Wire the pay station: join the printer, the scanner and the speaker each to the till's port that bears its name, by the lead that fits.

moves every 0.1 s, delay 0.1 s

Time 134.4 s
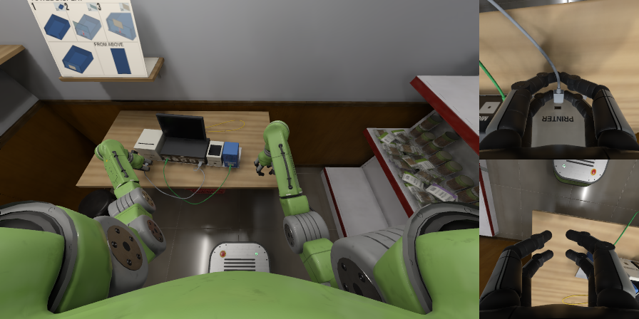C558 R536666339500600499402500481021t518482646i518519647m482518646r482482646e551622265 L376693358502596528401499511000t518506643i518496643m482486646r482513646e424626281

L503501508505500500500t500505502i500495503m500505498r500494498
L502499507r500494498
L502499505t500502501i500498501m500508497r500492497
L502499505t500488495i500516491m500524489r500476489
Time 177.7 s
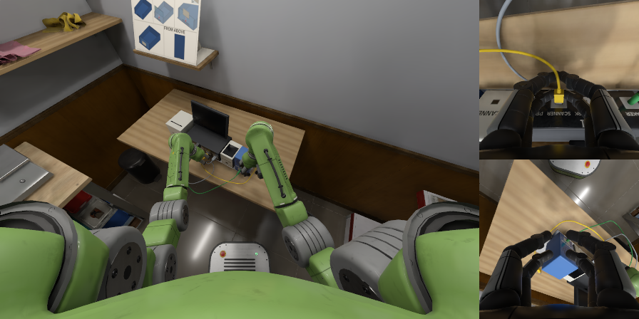C558 R519656334497600509403500474021t518481647i518519646m482518646r482482646e549616260 L453693371517595528415500552000t519506645i518496645m482487647r482514647e453630277

Lt500501500i500499500m500507498r500493498
Lt500501500
L501499501t500488494i500516491m500524489r500476489
Lt500477486i500531478m500538477r500462477
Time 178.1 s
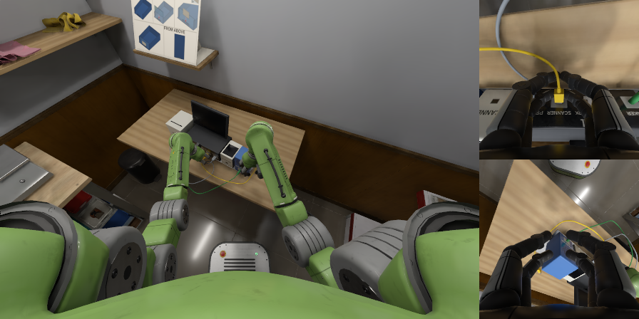C558 R518656334497600509403500474021t518481647i518519646m482518646r482482646e549616260 L453693371517595528415500552000t519508645i518495645m482486647r482514647e452630277

Lt500473483i500536473m500543471r500457471
Li500535474
Lr500458472
hold
Lt500475485
Li500536475
Li500535475
Lt500480488i500530480m500537478r500463478
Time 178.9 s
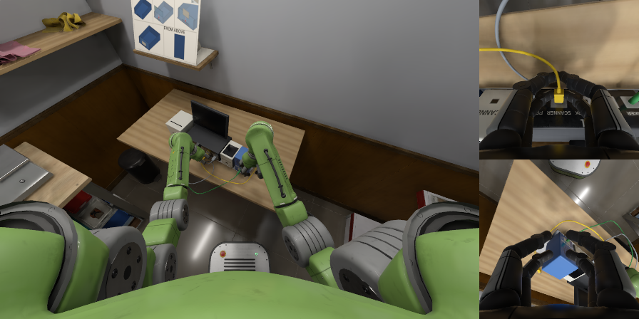C558 R518656334497600509403500474021t518481647i518519646m482518646r482482646e549616260 L453693371517595528415500552000t519505644i518496645m482487647r482513647e452630277

L503498503t500486492i500522487m500529485r500471485
L505498506t500493496i500513493m500520491r500480491
L506498508t500500499i500502499m500510496r500490496
L507497510t500494497i500510495m500517493r500483493
Lt500483490i500525484m500532482r500468482
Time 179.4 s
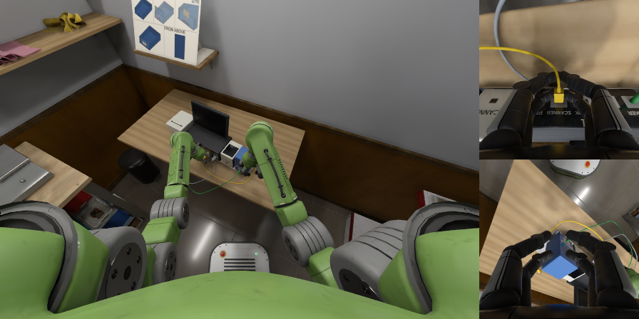C557 R519656334497600509403500474021t518481647i518519646m482518646r482482646e549616260 L454693373517595528415500552000t519507645i518495645m482486647r482514647e453629280

L504499505t500474483i500536473m500543471r500458471
Lt500474484r500458472
Li500535474m500542472
Lr500459473
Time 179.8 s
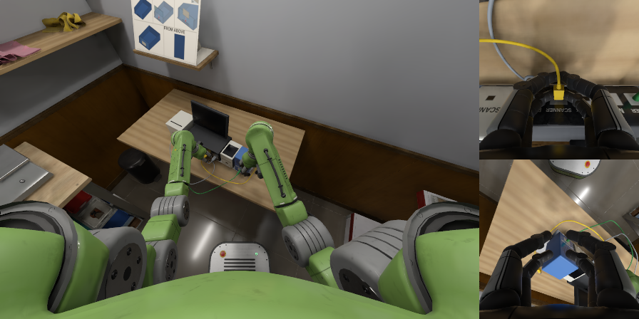C558 R519656334497600509403500474021t518481647i518519646m482518646r482482646e549616260 L455693374517595528415500552000t519506644i518496644m482487647r482513646e453629280

Lt500474484
hold
Li500536474
Lt499474484
Lt499477487i500533478m500539476r500462477
Lt500490494i500517490m500524488r500477488
Lt500506501i500495500m500504498r500497498
Lt500512502i500487502m500496500r500504500
Lm500496500r500504500
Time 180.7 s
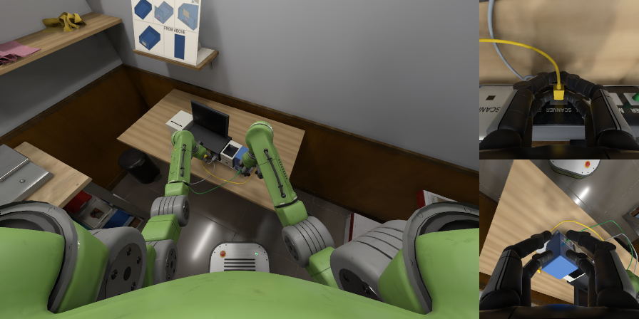C558 R519656334497600509403500474021t518481647i518519646m482518646r482482646e549616260 L455693374517595528415500552000t519508645i518495644m482486647r482514646e453629280

L502498501i500488502m500496499r500504500
Li500491501m500498499r500502500
Li500493501m500499500
L499499496499500500500m500500501r500499501
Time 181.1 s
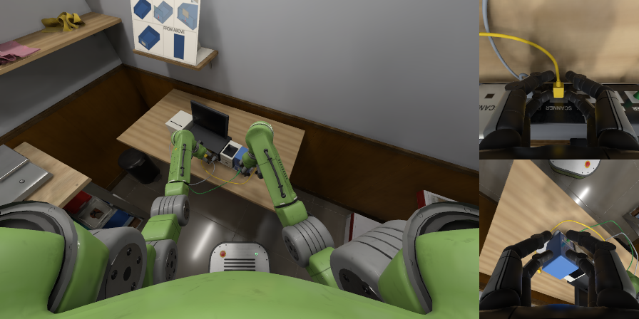C558 R518656334497600509403499474021t518481647i518519646m482518646r482482646e549616259 L455693374517595528415500552018t518517647i518483646m482482646r482518646e453628280

L498499494498500501500i500496501m500501501r500499500
L497499492497500502500
L496500492496500503500
L497500493i500498501
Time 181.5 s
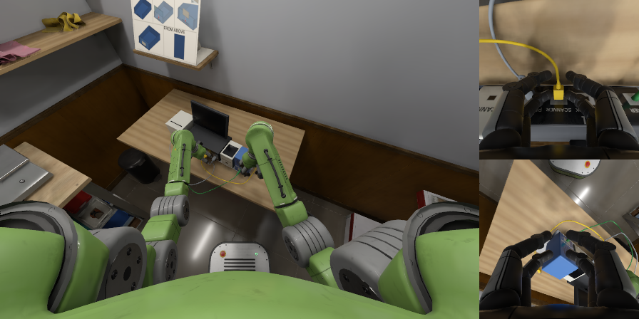C558 R518656334497600509403500474021t518481647i518519646m482518646r482482646e549616259 L454693373515596525415500553021t518517647i518480647m482483647r482517646e453628280

Li500499501
L500500497499500501500
Li500501500
L500499499500500500500
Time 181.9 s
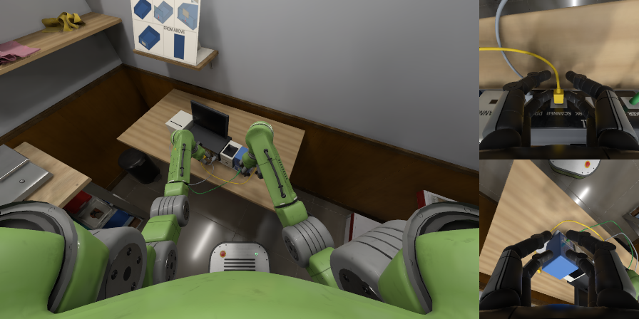C558 R518656334497600509403500474021t518481647i518519646m482518646r482482646e549616259 L453693371513596523415499553021t518517647i518480648m482483647r482517646e453628280

Li500502499
Li500502499
Lt500495500i500507499m500506500r500496500
Li500506500
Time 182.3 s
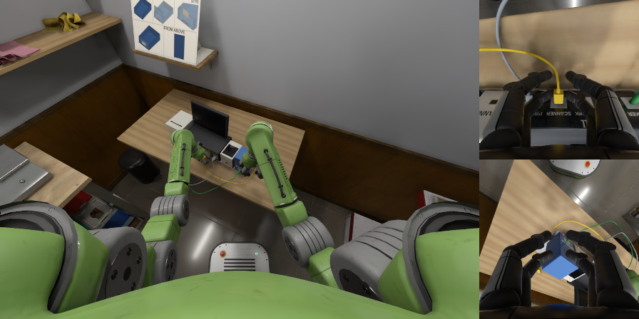C558 R518656334497600509403500474021t518481647i518519646m482518646r482482646e549616259 L453693371514596523415500552015t518515647i518484647m482484647r482516646e453628280

Lt500495500
Lt500495500i500505500m500500499r500501500
Lt500495500i500506500m500500499
Lt500495500
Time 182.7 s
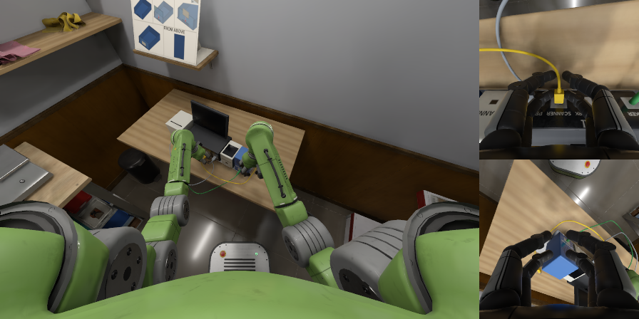C558 R518656334497600509403500474021t518481647i518519646m482518646r482482646e549616259 L453693371514596523415500552005t518510647i518489647m482485647r482516647e453628280

Lt500495500i500506500
Lt500499499i500502499m500503499r500498499
Lt500493496i500511494m500513495r500487495
Lt500484490i500524485m500527486r500474487
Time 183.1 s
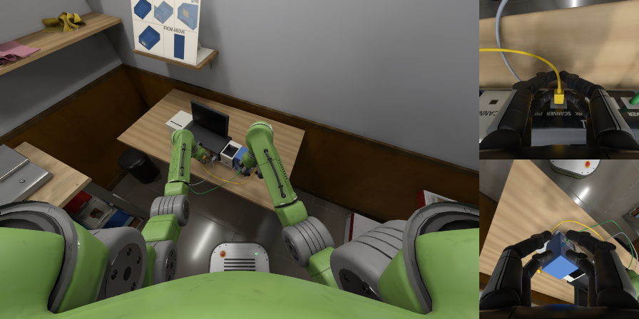C558 R518656334497600509403500474021t518481647i518519646m482518646r482482646e549616259 L453693371514596523415500552000t518506646i518494646m482486646r482515646e453628280

Lt500475484i500535475m500538476r500462477
Lt500480488i500528482m500532482r500469483
Lt500488493i500519489m500523489r500478490
Lt500495497i500509496m500513495r500488496
Lt500502500i500499500m500504499r500497500
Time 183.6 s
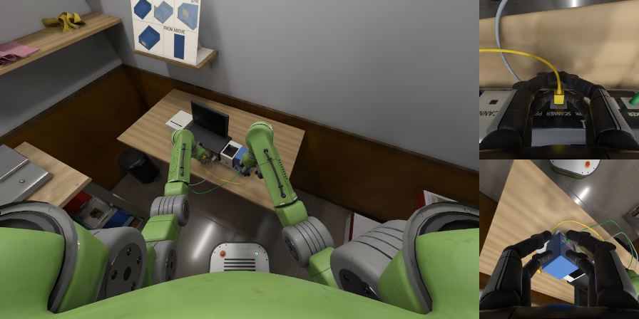C558 R518656334497600509403500474021t518481647i518519646m482518646r482482646e549616259 L453693371514596523415500552000t518505645i518495645m482487646r482514646e453628280

Lr500497499
hold
hold
Lt500489495i500515492m500520491r500481492
Lt500479488i500529481m500534481r500467482
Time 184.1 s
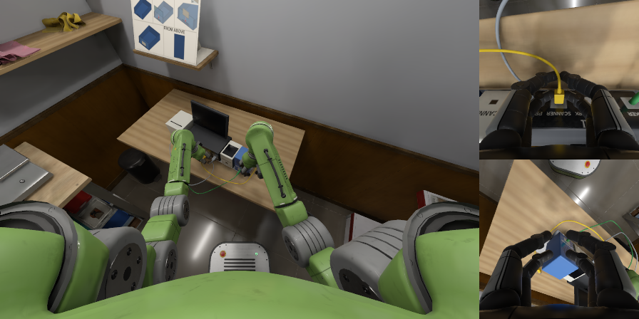C558 R518656334497600509403500474021t518481647i518519646m482518646r482482646e549616259 L453693371514596523415500552000t518507645i518494645m482486646r482515646e453628280

Lt500475483i500534474m500540473r500460474
Lt500482488i500526482m500533481r500468482
Lt500489493i500517490m500524488r500476489
Lt500497497i500508496m500515494r500486494
Lt500503500i500497501m500505498r500496498
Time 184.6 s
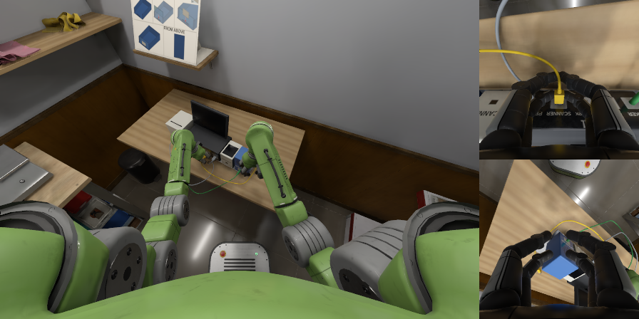C558 R518656334497600509403500474021t518481647i518519646m482518646r482482646e549616259 L453693371514596523415500553000t518506644i518495644m482487646r482514646e453628280

Lt500504501i500496502m500504499r500497499
Lr500496499
Lt500498499i500502499m500508497r500492497
Lt500486493i500519489m500524488r500476489
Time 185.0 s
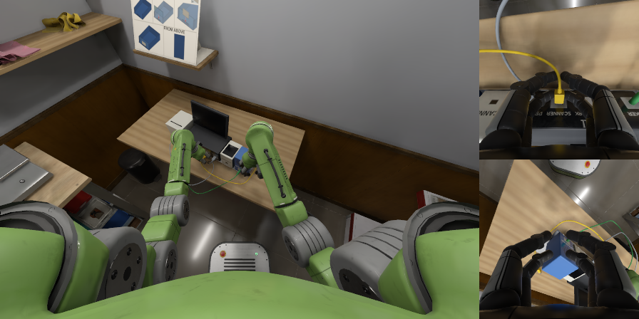C558 R518656334497600509403500474021t518481647i518519646m482518646r482482646e549616259 L453693371514596523415500553002t518509645i518492645m482486647r482516646e453628280

Lt500476487i500532479m500536478r500464479
Lt500482490i500525484m500532482r500468483
L501499499t500495497i500509495m500519492r500481492
Lt500509502i500492502m500504499r500495499
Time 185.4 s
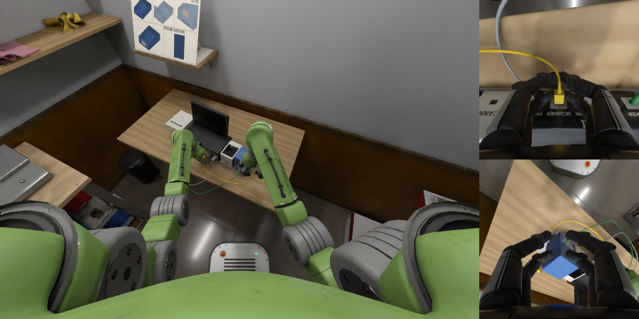C558 R518656334497600509403500474021t518481647i518519646m482518646r482482646e549616259 L453693371514596523415500552000t518505643i518495643m482487646r482514646e453628280

Lt500513503i500486504m500499501r500500501
hold
Lt500506502i500492503
Li500498501r500498500
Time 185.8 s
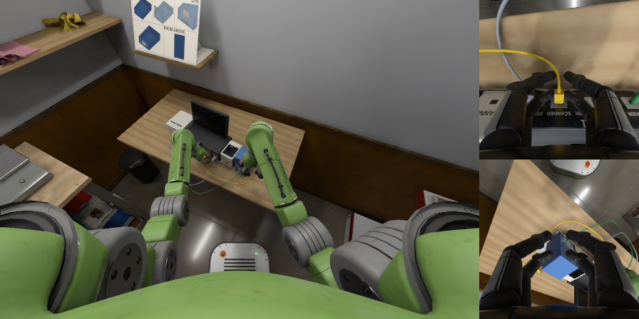C558 R518656334497600509403500474021t518481647i518519646m482518646r482482646e549616259 L453693371514596523415500552019t518518646i518483647m482485647r482516647e453628280

Lt500499500i500501500m500501499
Lt500499500i500503499m500502499
Lt500497500i500505499r500499499
Lt500497500m500501499
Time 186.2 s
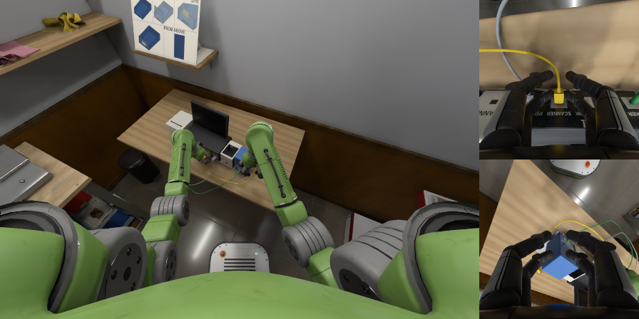C558 R518656334497600509403500474021t518481647i518519646m482518646r482482646e549616259 L453693371514596523415500552014t518516646i518486647m482485647r482516647e453628280

Lt500497500i500504500
Lt500496500i500504500m500501500
Lt500496500i500504500m500501500r500499500
Lt500496500i500504500m500501500
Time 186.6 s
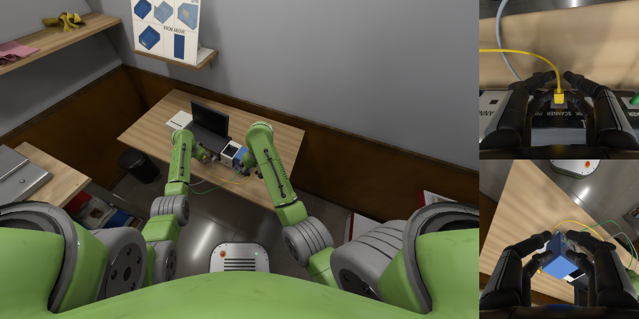C558 R518656334497600509403500474021t518481647i518519646m482518646r482482646e549616259 L453693371514596523415500552005t518511646i518490646m482484647r482516647e453628280

Lt500496500i500505500m500501500
Lt500496500i500505500
Lt500496500
Lt500496500i500503500
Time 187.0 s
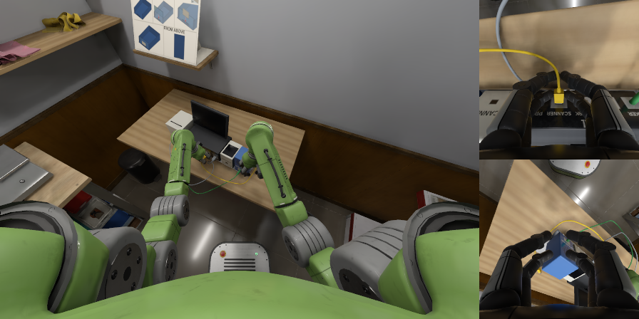C558 R518656334497600509403500474021t518481647i518519646m482518646r482482646e549616259 L453693371514596523415500552000t518507647i518493647m482484647r482516647e453628280

Lt500493496i500511494m500513495r500487495
Lt500484491i500525485m500527487r500473487
Lt500491495i500515492m500517493r500484493
Lt500499499i500504498m500505498r500495498
Lt500500499i500502499
Lt500500499
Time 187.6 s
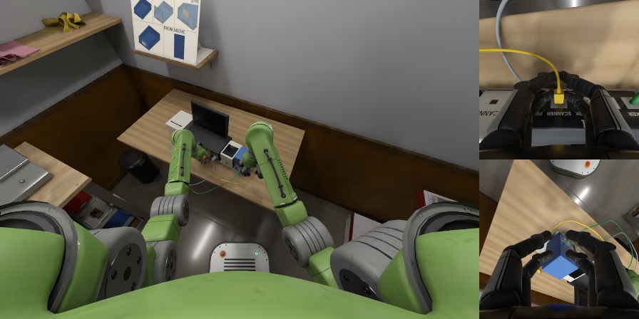C558 R518656334497600509403500474021t518481647i518519646m482518646r482482646e549616259 L453693371514596523415500552000t518507646i518495646m482486647r482515646e453628280

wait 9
Li500503498
hold
hold
Lt500497500i500504499
hold
hold
hold
Lt500500499i500501499m500504499r500496499
Lt500505500i500494500m500500499r500499500
Lt500509500i500489500m500498500r500502500
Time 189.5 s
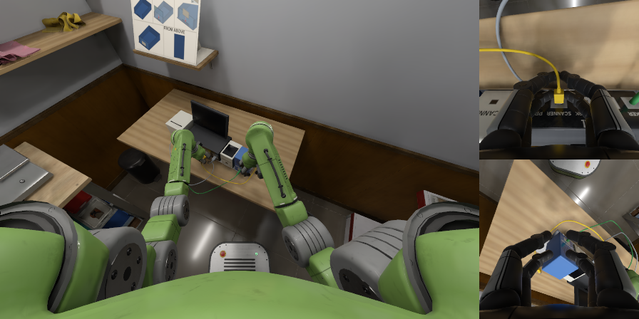C558 R518656334497600509403500474021t518481647i518519646m482518646r482482646e549616259 L453693371514596523415500552000t518509646i518494646m482485647r482515647e453628280

Lm500498500
Lm500498500r500502500
Lm500499500
L498499496
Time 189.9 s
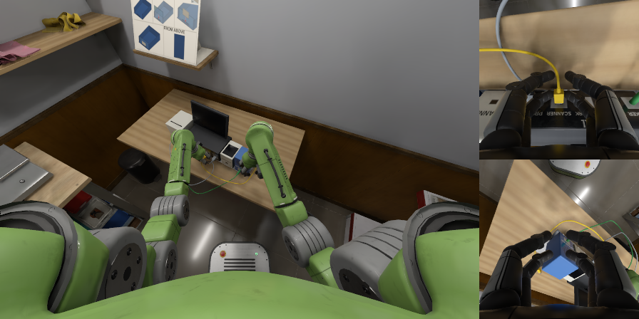C558 R518656334497600509403500474021t518481647i518519646m482518646r482482646e549616259 L453693371514596523415500552016t518516646i518484646m482483647r482517647e453628280

L496499492
L495499490
L495499491
L497500493
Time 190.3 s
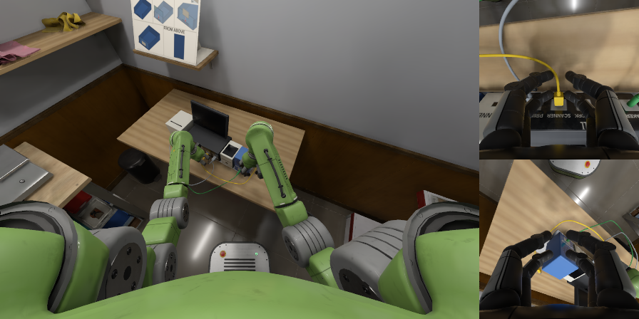C558 R518656334497600509403500474021t518481647i518519646m482518646r482482646e549616259 L451693368514596523415500552017t518517646i518484646m482483647r482517647e452629277

Li500499500
hold
hold
hold
Li500500501
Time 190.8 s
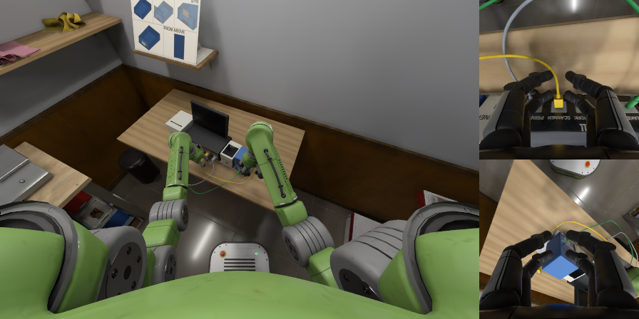C558 R518656334497600509403500474021t518481647i518519646m482518646r482482646e549616259 L451693368514596523415500552018t518516646i518483647m482483647r482517647e452629276

Lt500498500i500501500m500502500r500498500
Lt500496500i500505500m500505500r500495500
Lt500496500i500506500
Lt500496500m500505500r500495500
Lt500496500i500505500m500505500r500495500
Lt500496500i500506500m500505500r500495500
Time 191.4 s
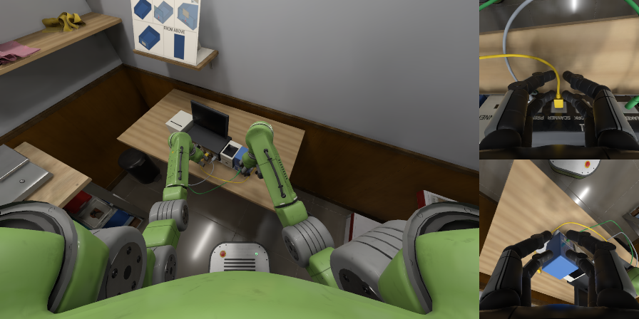C558 R518656334497600509403500474021t518481647i518519646m482518646r482482646e549616259 L451693368514596523415500552006t518510646i518489647m482489647r482511647e452629276

Lt500496500i500506500m500505500r500495500
Lt500496500i500506500m500503500r500499500
Lt500495500i500507499m500500499
Lt500495500i500508499m500500499
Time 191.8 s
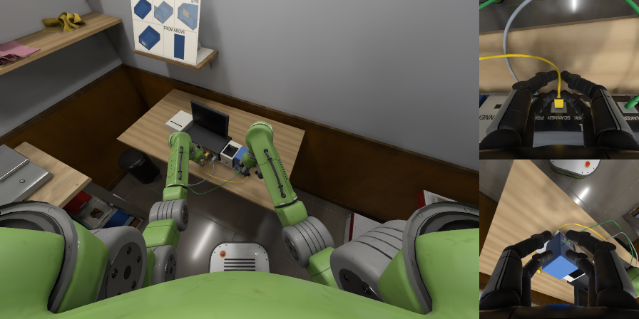C558 R518656334497600509403500474021t518481647i518519646m482518646r482482646e549616259 L451693368514596523415500552001t518508647i518491648m482490647r482510647e452629277

Lt500494499i500509498
Lt500493497i500511495m500509497r500491496
Lt500482490i500527484m500525488r500475487
Lt500479488i500532481m500529485r500471484
Lt500481489i500530482m500526486r500473485
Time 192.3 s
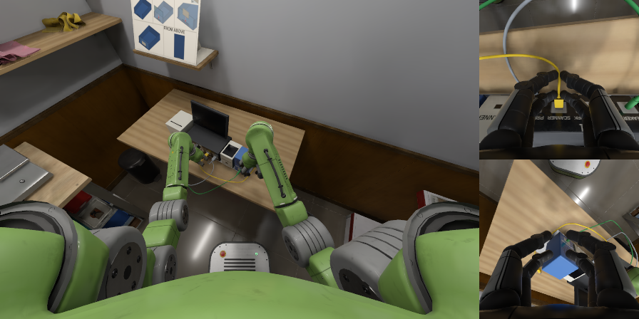C558 R518656334497600509403500474021t518481647i518519646m482518646r482482646e549616259 L451693368514596523415500552000t518506647i518493648m482492646r482509647e452629277

Lt500481489
Lt500480489i500531482m500527485r500472485
Li500531481r500471484
Lt500479489i500532481m500528484
Lt500479488i500533480m500529483r500470483
Lt500478488i500533479m500530482r500469482
Lt500478487i500534478r500469481
Lt500477487i500535478m500531481r500468481
Lt500476486i500536476m500532480r500467479
L502499502
L504498504t500476485i500537475m500533479r500466478
L505498506t500474484i500539473m500535477r500464476
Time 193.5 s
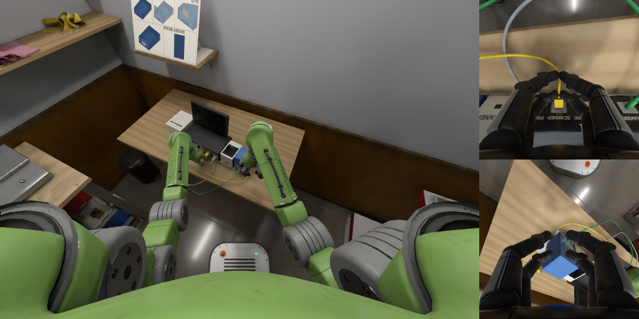C558 R519656334497600509403500474021t518481647i518519646m482518646r482482646e549616260 L451693368514596522415500552000t518506647i518493648m482492646r482508647e453629277

L505497508t500472482i500542469m500539473r500461472
L506497510t500473482i500540469m500540471r500459470
L507496511
L508496510
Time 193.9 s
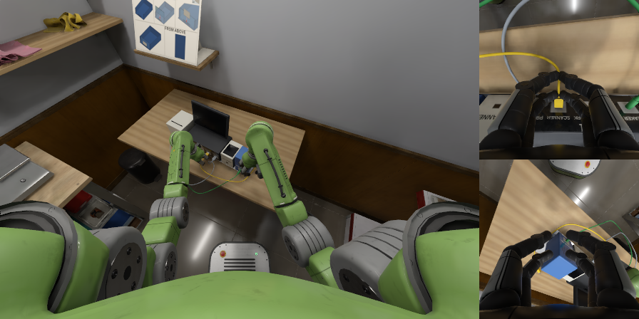C557 R519656334497600509403500474021t518481647i518519646m482518646r482482646e549616261 L452693370513597522415500552000t518504646i518495647m482492646r482508646e453628280

L507496510
L506498508i500541468
hold
hold
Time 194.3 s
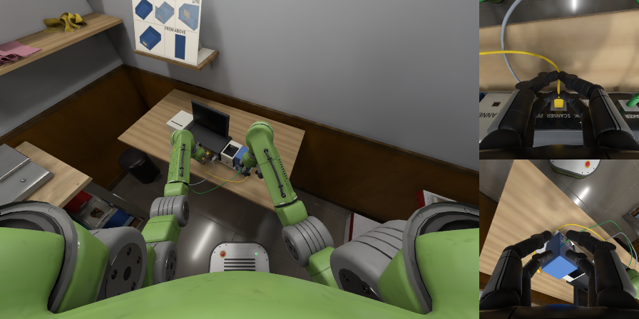C557 R519656334497600509403500474021t518481647i518519646m482518646r482482646e549616261 L453693371513597522415500552000t518504646i518495647m482492646r482508646e453628281

L503499504
L502499501
L501500499
L500500498
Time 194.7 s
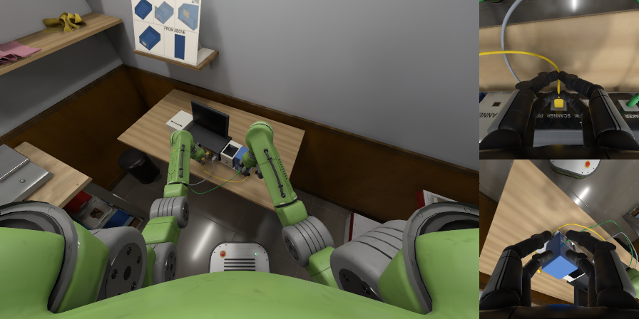C558 R519656334497600509403500474021t518481647i518519646m482518646r482482646e549616260 L452693369514596523415500552000t518504646i518495647m482492646r482508646e453628278

hold
hold
hold
Lt500475483i500538471m500537474r500462473
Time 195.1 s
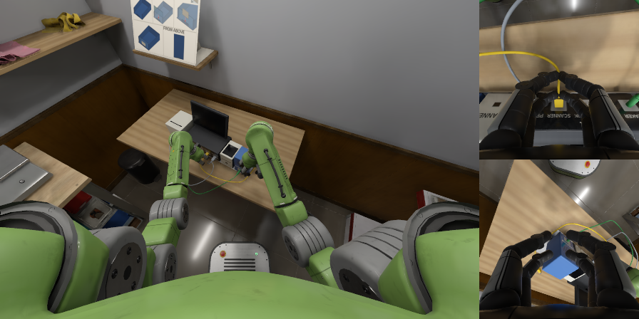C558 R518656334497600509403500474021t518481647i518519646m482518646r482482646e549616260 L452693369514596523415500552000t518504646i518495647m482493646r482508646e452629278

Lt500488492i500522485m500522487r500478486
Lt500506499i500498497m500500498r500500497
Lt500513501i500487500m500490501r500510500
Lt501514502i500485501m500488501r500511501
Lt501512502i500485501m500488501r500511501
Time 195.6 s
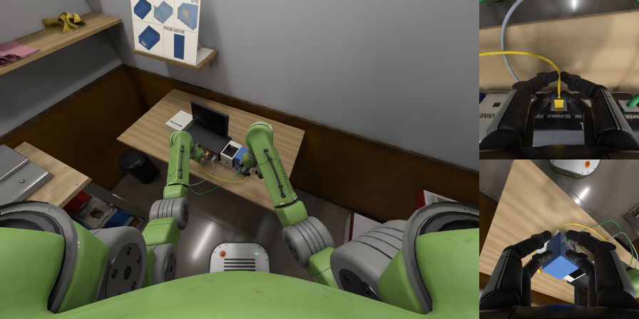C558 R518656334497600509403500474021t518481647i518519646m482518646r482482646e549616259 L452693369514596523415500552007t518512646i518490646m482488646r482512646e452629278

Lt500504500i500493500m500495500r500505500
Lt500499500i500499500m500499500r500501500
L499493498t500498500i500502500r500499500
L498480495m500501500
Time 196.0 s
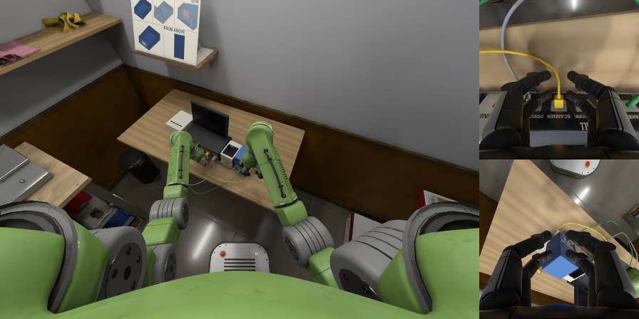C558 R518656334497600509403500474021t518481647i518519646m482518646r482482646e549616259 L452692369514596523415500552022t519518647i518481646m482481647r482519646e452629278

R500499499 L497467489499498501500m500501500r500499500
L496457479498495501500
L499455468495488502500
R501499498 L506459458490479504500
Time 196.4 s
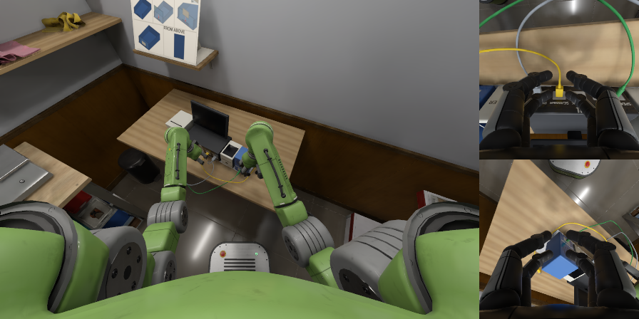C558 R518656334497600509403500474021t518481647i518519646m482518646r482482646e549616259 L450679363512597522412499548020t519518647i518482646m482482647r482518646e453626271

L512466454487474505500
L514472457486473503500
L513478463487476502500
L510483471489481501500
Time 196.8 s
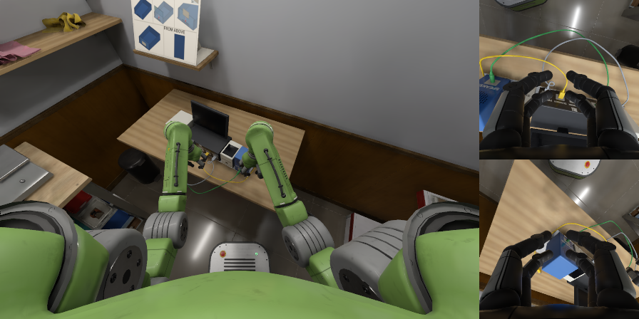C558 R518656334497600509403499474021t518481647i518519646m482518646r482482646e549616260 L455665344501600507401500511020t519518647i518482646m482482647r482518646e456619264

L506488480492487500500
L503494489
hold
hold
